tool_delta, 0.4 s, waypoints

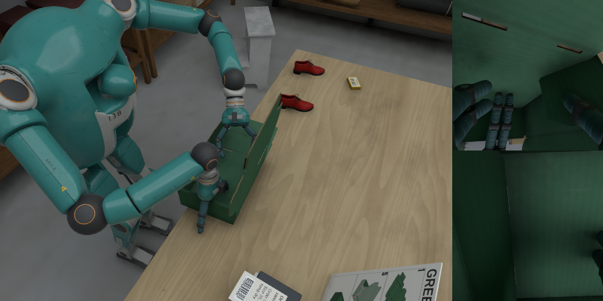R -53 863 532, 3 100 0, 39 -1 92, 126, tips 0 -82 142, 12 82 142, -12 80 143. L 25 819 709, 4 74 -67, 99 -10 -5, 79, tips 0 49 145, 12 -47 146, -12 -48 146. Base. Camera 1674, -1 75 66, 100 1 0

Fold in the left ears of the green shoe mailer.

R501498510506501500500t500501500i500487505m500501500 L485518524495501504499t500499500i500500500m500500500 B500500500
